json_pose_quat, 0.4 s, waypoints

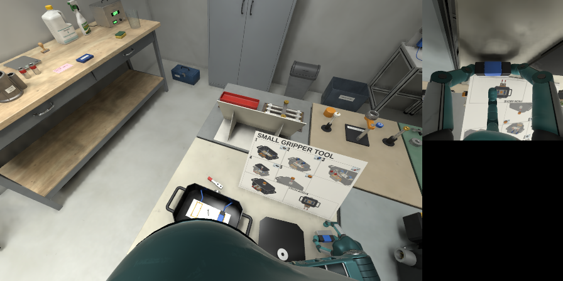R 142 -495 43, 62 -14 -77, 57 76 31, 60, tips 0 -41 153, 36 21 153, -27 16 151. Base. Head -12 52. Camera 103 -16 824, 60 -13 -79, -21 -98 0
{"arm": {"position": [0.142, -0.495, 0.043], "rotation": [0.332, 0.341, 0.878, 0.050], "gripper": 0.060, "thumb": [0.000, -0.041, 0.153], "index": [0.036, 0.021, 0.153], "middle": [-0.027, 0.016, 0.151]}, "base": [0.000, 0.000, 0.000], "head": [-0.210, 0.907]}

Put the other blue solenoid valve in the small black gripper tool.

{"arm": {"position": [0.144, -0.496, 0.043], "rotation": [0.181, 0.356, 0.916, 0.028], "gripper": 0.035, "thumb": [0.000, -0.024, 0.149], "index": [0.016, 0.010, 0.147], "middle": [-0.017, 0.010, 0.147]}, "head": [-0.213, 0.909]}
